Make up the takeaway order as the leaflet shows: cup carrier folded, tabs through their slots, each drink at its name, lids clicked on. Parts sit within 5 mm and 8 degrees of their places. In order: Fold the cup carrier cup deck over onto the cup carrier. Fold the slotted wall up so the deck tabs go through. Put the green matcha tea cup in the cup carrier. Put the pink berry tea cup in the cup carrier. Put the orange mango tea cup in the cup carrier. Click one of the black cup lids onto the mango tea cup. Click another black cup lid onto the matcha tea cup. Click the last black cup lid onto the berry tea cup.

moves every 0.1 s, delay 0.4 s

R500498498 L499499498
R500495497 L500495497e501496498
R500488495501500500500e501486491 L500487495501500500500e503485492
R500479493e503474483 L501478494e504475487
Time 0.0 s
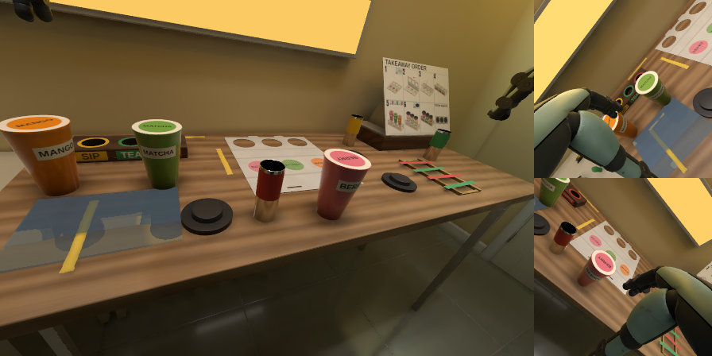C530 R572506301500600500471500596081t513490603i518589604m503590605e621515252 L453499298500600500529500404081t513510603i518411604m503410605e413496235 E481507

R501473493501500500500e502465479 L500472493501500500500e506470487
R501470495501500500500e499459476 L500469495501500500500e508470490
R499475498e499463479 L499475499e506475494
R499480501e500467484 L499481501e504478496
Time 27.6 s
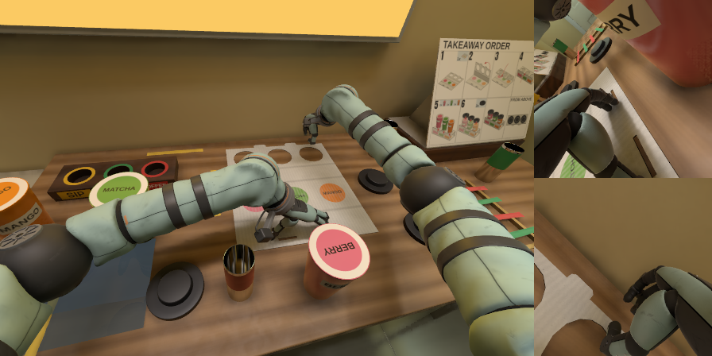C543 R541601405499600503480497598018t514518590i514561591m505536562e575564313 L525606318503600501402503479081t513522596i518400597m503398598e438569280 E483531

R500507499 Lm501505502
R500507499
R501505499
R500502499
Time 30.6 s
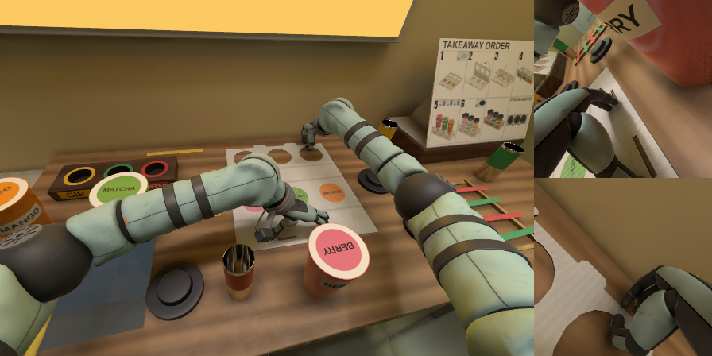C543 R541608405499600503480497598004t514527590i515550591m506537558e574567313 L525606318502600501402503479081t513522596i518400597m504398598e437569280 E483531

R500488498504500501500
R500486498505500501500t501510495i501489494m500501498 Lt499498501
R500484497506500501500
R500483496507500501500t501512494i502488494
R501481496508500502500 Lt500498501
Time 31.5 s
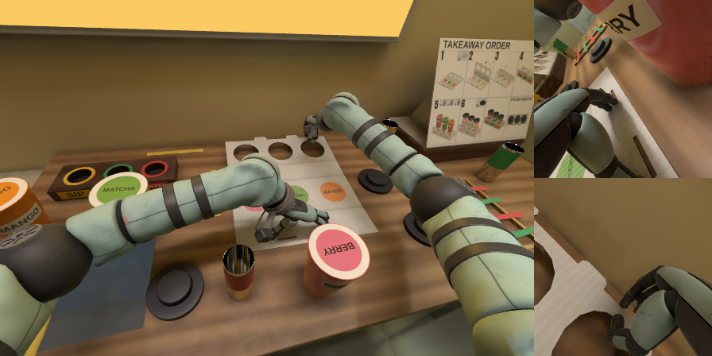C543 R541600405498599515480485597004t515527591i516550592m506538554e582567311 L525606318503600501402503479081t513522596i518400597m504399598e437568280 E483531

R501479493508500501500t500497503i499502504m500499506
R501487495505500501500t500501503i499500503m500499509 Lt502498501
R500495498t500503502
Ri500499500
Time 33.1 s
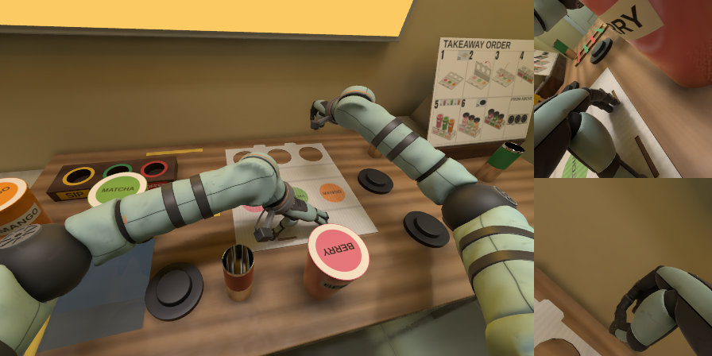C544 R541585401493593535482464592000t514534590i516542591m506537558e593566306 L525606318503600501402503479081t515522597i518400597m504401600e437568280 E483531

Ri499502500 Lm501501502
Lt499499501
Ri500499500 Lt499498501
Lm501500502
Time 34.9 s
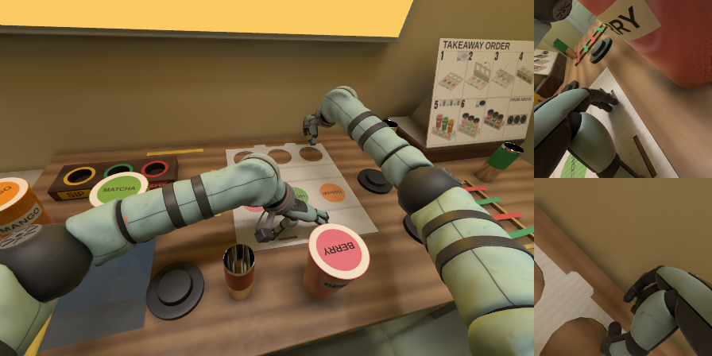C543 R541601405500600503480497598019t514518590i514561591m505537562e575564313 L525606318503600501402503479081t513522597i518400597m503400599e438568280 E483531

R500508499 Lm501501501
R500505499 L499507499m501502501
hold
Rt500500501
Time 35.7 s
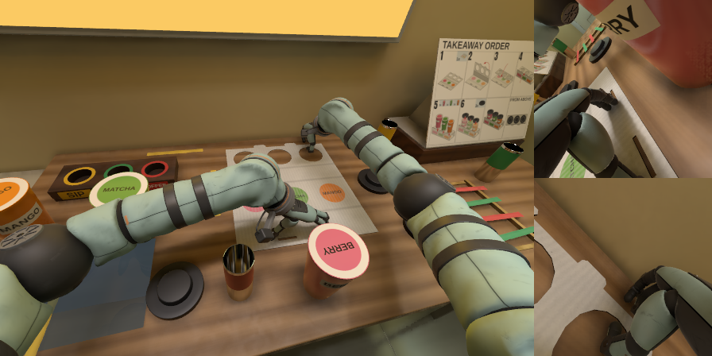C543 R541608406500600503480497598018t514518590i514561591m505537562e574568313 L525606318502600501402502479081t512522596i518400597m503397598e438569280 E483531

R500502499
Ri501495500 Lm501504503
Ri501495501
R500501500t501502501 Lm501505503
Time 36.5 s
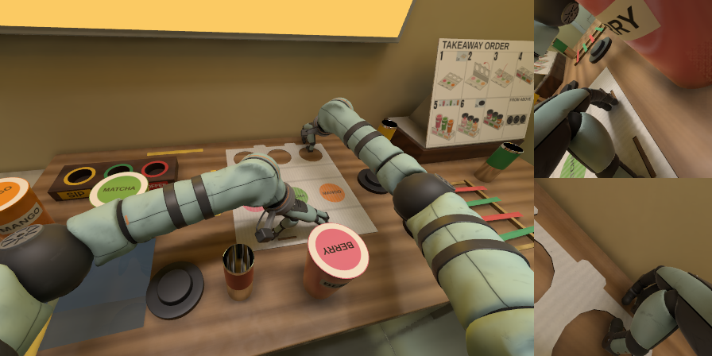C543 R541608406500600503480497598011t514522590i515555591m505537562e574568313 L525606318502600501402502479081t512523597i518400597m503397598e438569280 E483531

Rt500503501i500498501
Rt500501500i500501500
Rt501503498i501496498m500500499
R500502499t501507496i502491495m500500497 Lm501507503
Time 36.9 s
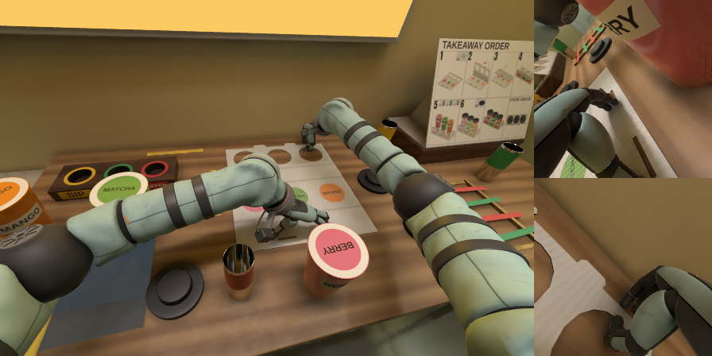C543 R541608406499600503480497598006t514525590i515550591m505537562e574568313 L525606318502600501402502479081t513522596i518400597m503397598e437569280 E483531

Rt501511495i502488494 Lt500497501
Rm500500497
Ri502488494m500500497
hold
Rm500500497 Lm501508503
hold
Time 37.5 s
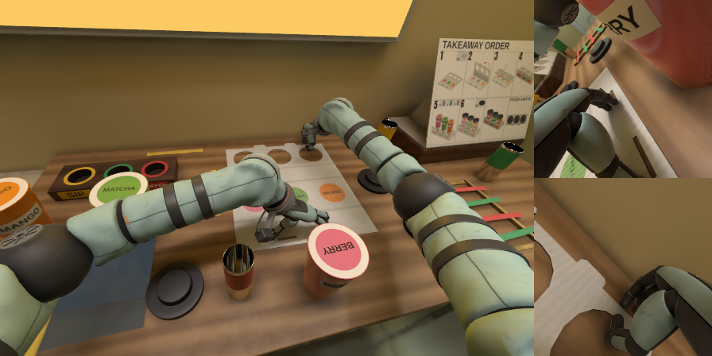C543 R541608406499600503480497598005t515526590i515550591m505537560e574568313 L525606318502600501402503479081t513522596i518400597m503398598e437569280 E483531

R499500499
R499498499m501500498
R500495498502500501500
R500491498503500501500 Lm501508503
R500488498504500501500t501512494m500501498 Lm501509503
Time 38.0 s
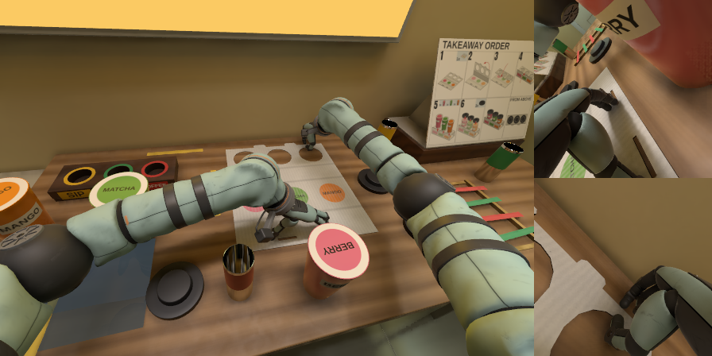C543 R541608406500600503480497598005t515526590i515550591m505537556e574567313 L525606318502600501402503479081t513522596i518400597m503398598e437569280 E483531

R500486498505500501500 Lt500498502
R500485497506500501500 Lm501509504
R500484496506500501500
R500481496507500501500
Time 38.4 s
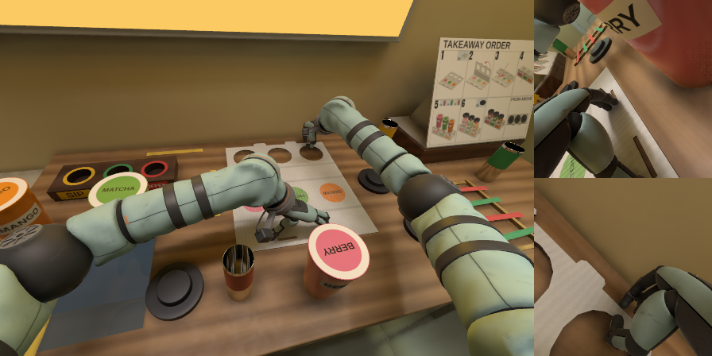C544 R541606405499600506480494598005t515526590i515549592m506537554e576568312 L525606318502600501402503479081t513522596i518400597m504398598e437568280 E483531

R500479495508500502500 Lt499497501
R501478494509500502500 Lm500509504
R501477493509500502500
R501478492509500502500
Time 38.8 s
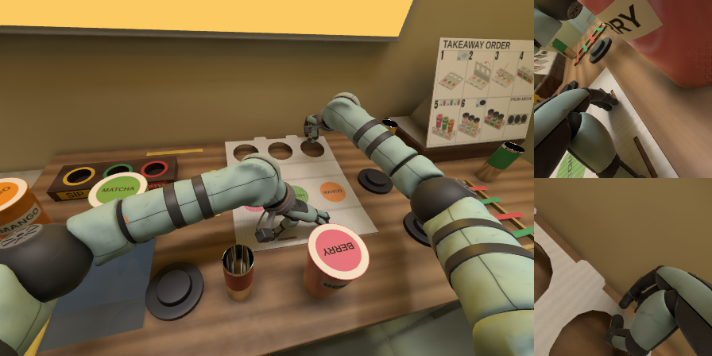C544 R541599405497599515480484597005t515526591i515549592m506538552e581568311 L525606318502600501402502479081t513523596i518400597m504398598e437568280 E483531

R501478492509500502500
R501479492508500502500 Lm500510504
R501479491508500502500 Lt499497502
R501479490509500502500
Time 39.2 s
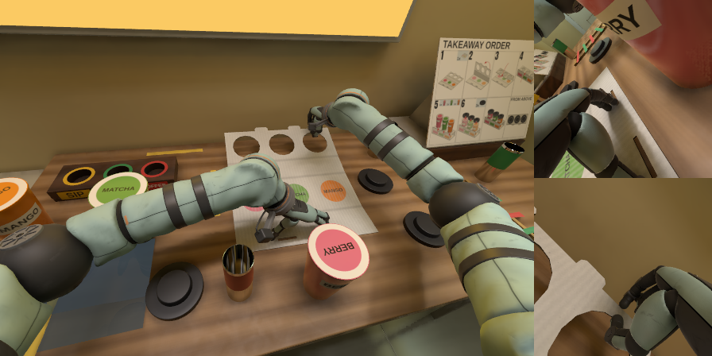C543 R542590403494596529481471594005t515526591i515549592m506538552e588567308 L525606318502600501402503479081t513523596i518400597m504398598e437569280 E483531

R501480489509500501500
R501480489509500501500 Lm501510504
R502481489508500502500
R502480488509499502500
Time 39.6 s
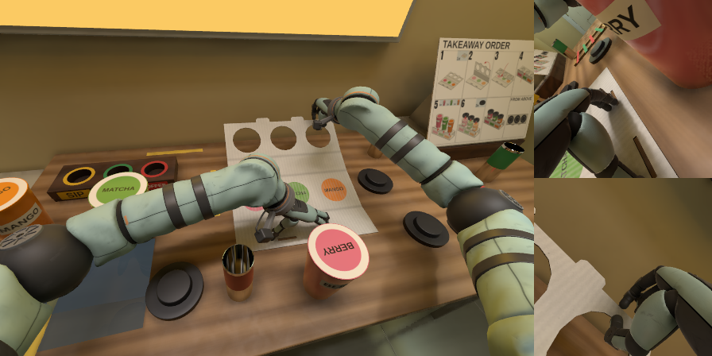C543 R542581400491591541482458589005t515526591i515549591m506538552e594567305 L525606318503600501402503479081t513523596i518400597m503398598e437569280 E483531

R502481487509499502500
R502482486509500502500e511499492
R502482486508500502500
R502484487508500501500 Lm501511504
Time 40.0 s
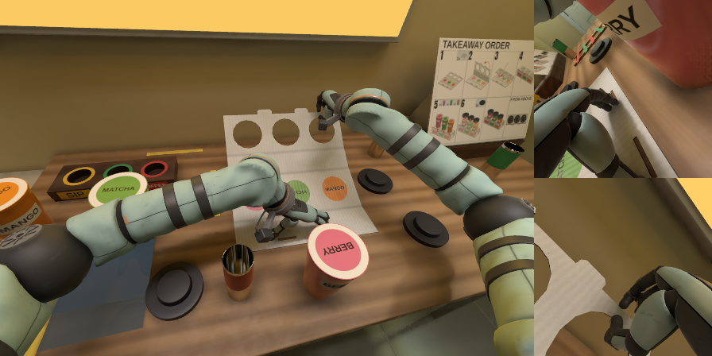C543 R543572396489584553483446582005t515526591i515549591m506538552e600567301 L525606318502600501402503479081t513523596i518400597m503398598e437569280 E483531

R502486488507500501500
R501490491505500501500
hold
hold
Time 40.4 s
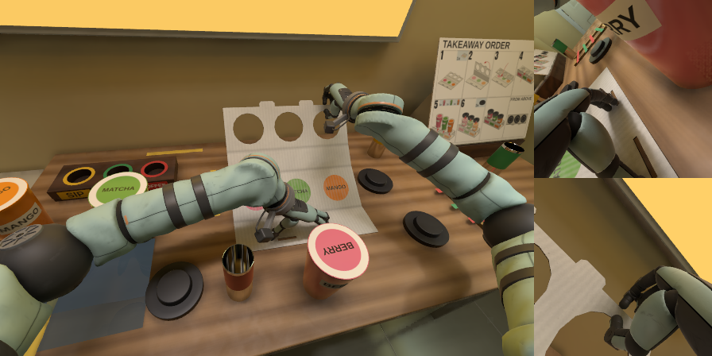C543 R544564391486576564485435574005t515525591i515549591m506538552e606567297 L525606318502600501402503479081t513523596i518400597m503398598e437569280 E483531

R499499499i502491495
Rt501511495i501493498m500500501
Rt501504504i499501508m500496510
Rt499488513i498521515m498506535
Rt499468513i501534512m498537549
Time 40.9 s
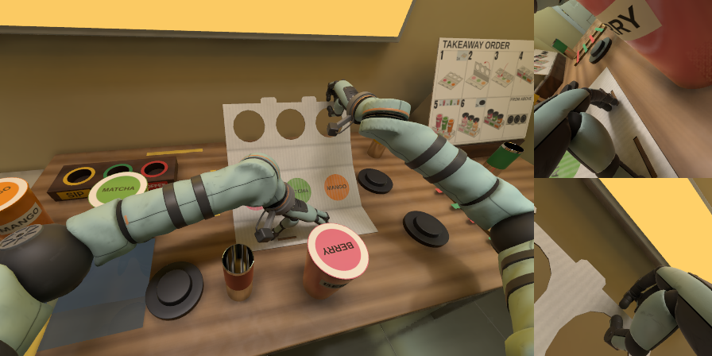C543 R545561388486572568485430570005t515525591i515549591m506538552e608568295 L525606318502600501402503479081t513523596i518400597m504398598e437569280 E483531

Rt499464507i502533504m498550540 Lt499497501
Rt499478501i504519499
Rt498489498i502509498m501520502
Rt498495499i501504499m500512500 Lm500512505
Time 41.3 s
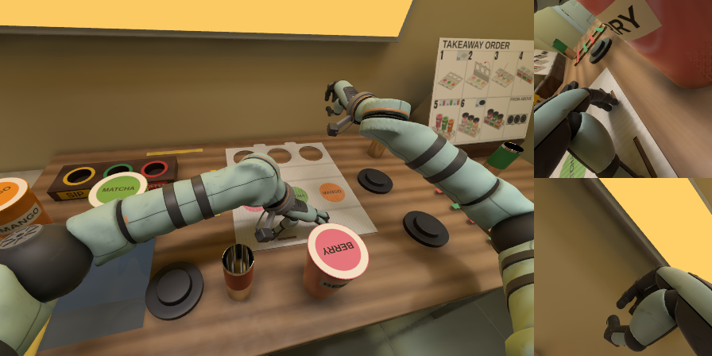C543 R544561388486572568485430570014t515522600i514561604m505536576e608568295 L525606318502600501402503479081t513523596i518400597m504398598e437569280 E483531

Rm500507499
hold
Lt499497502
R499503503497500499500t500505501i500495501m500495500 Lm501512504
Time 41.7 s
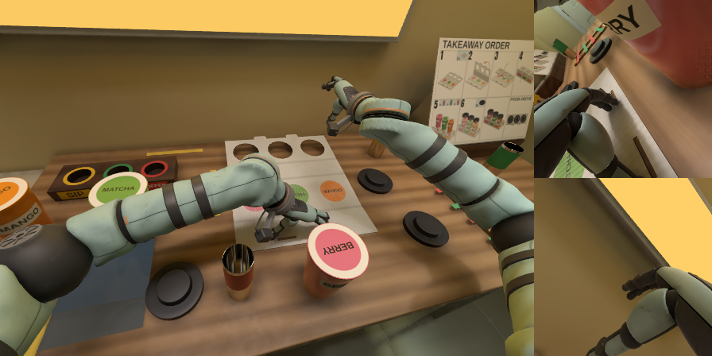C543 R545561388486572568485430570081t513492604i517587605m504583606e608568295 L525606318503600501402503479081t513523596i518400597m504398598e437569280 E483531

R498513509490500498500t500511501i500489501m500489500
R496521513484500497500t500515501i500488501m500487501
R496523515482500496500t500512500i500489500m500488500
R497523515482500496500t500511500i500490500m500488500
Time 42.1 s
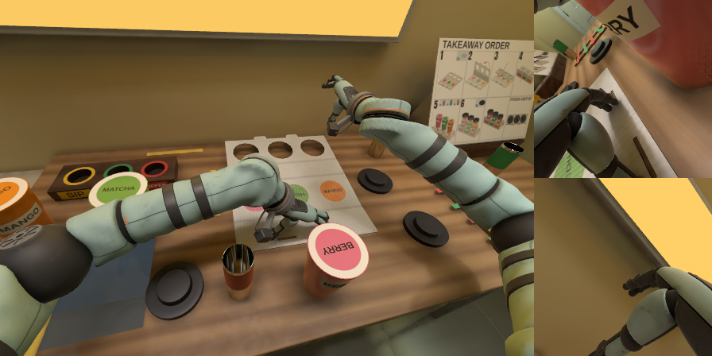C543 R545562388486572568485431570081t512490603i517589604m504589605e608568295 L525606318503600501402503479081t513523596i518400597m503398599e437569280 E483531

R497522515482500497500t500512500i500490500m500488500
R496522515482500496500t500513500i500490500m500488500
R496523514482500496500t500510500i500489500m500490500
R496524514482501496500t500504499i500497499m500498499
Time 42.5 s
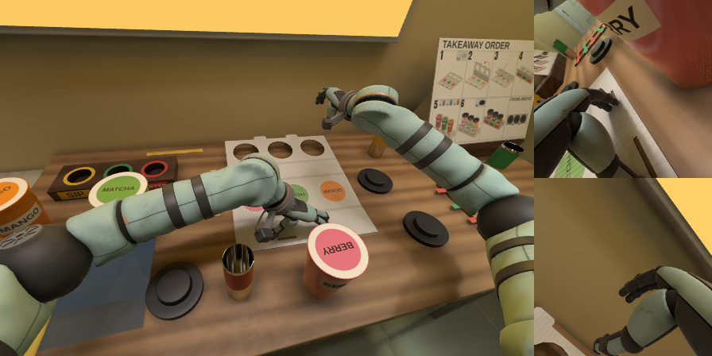C543 R543571394490586549482449584056t513505605i517574606m504574605e603565300 L525606318503600501402503479081t513523596i518400597m503399599e437569280 E483531

R496525516483501496500t500499500i500498500m500499500
R496527514484500497500t500499500i500498500 Lm501512503
R497530510487500497500t501508499i500492499m500496500
R498532506491500498500t500501500i500498500m500499500
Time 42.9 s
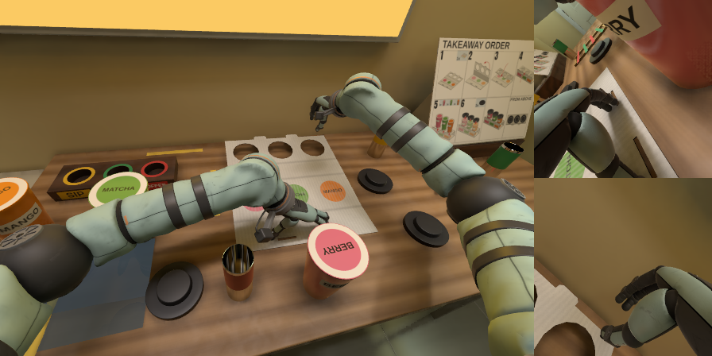C543 R542583399495597524480476595030t513518605i517561606m504560605e593563307 L525606318503600501402503479081t513523596i518400597m503399599e437569280 E483531

R499530502t500504499i500497499m500498499
R500523497t500499500i500502500m500499500
R501510492
R501495490
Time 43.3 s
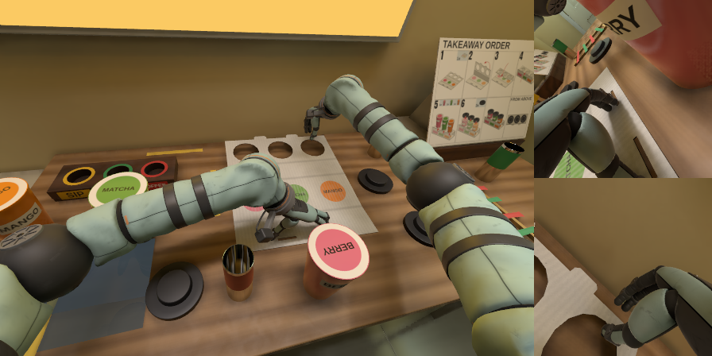C543 R541596404499600501480499598024t513521604i517557605m504559605e577561313 L525606318502600501402503479081t513523596i518400597m504399598e437569280 E483531

R501481491 Lm501512504
R501472491
R502467490
R502466487
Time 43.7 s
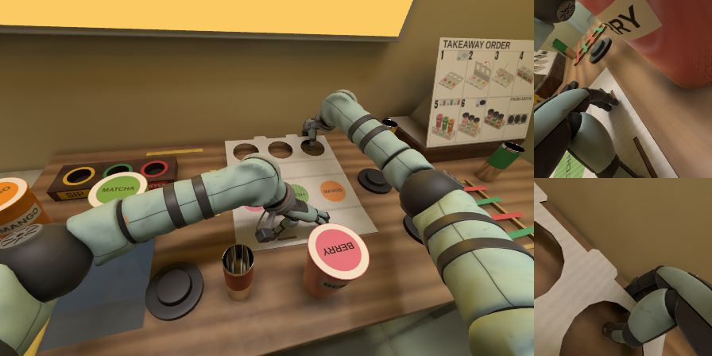C544 R541604403499600500480500598024t513521604i517558605m504558605e576565313 L525606318502600501402502479081t513523596i518400597m504399598e437568280 E483531

R503464484
R503463482i500496500 Lm500513505
R503464480
R504465478i501495500e515483495
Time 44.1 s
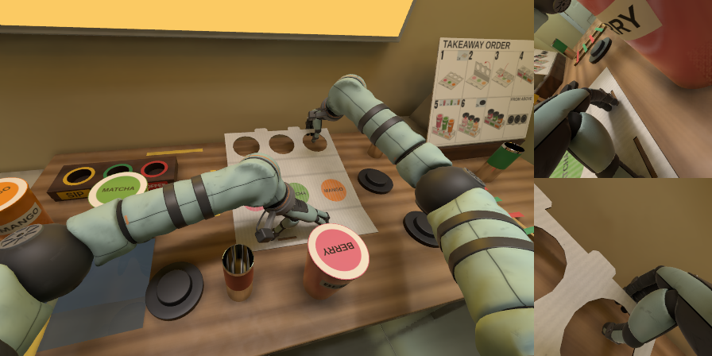C544 R542592399500600500480500598025t513521604i517560605m504558605e581562312 L525606318502600501402502479081t513523596i518400597m504399598e437568280 E483531

R505465475
R505467472i500496500
R505470470
R506476468 Lt499496502
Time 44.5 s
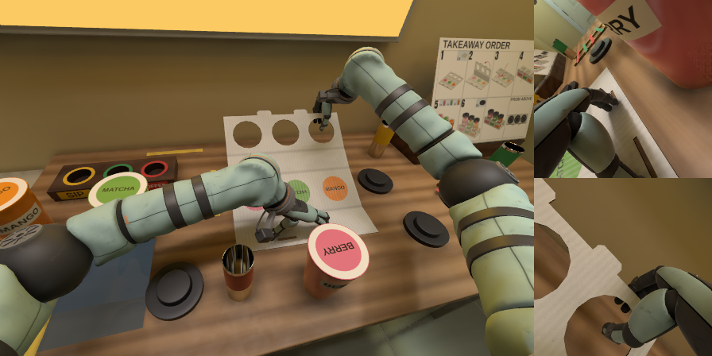C543 R544576391500600500480500598025t513521604i517560605m504558605e587557310 L525606318503600501402503479081t513523596i518400597m503399598e437568280 E483531

R507485464
R507498464
R506515470
R504527477 Lm501513504
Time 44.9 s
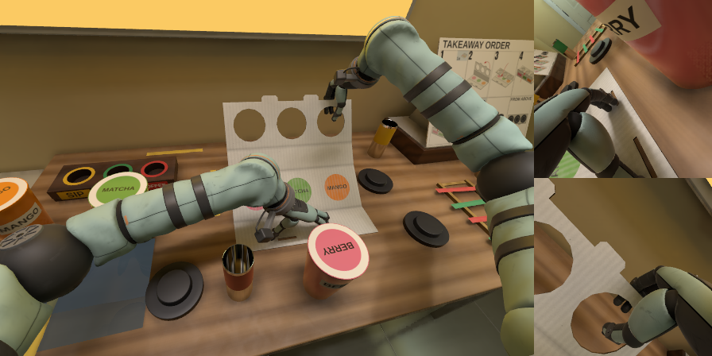C543 R546563379500600500480499598024t513521604i518557606m504558605e596549306 L525606318503600501402503479081t513523596i518400597m503399598e437569280 E483531

R502533484
R501535488i500500499
R501534490i500501499
R501531489
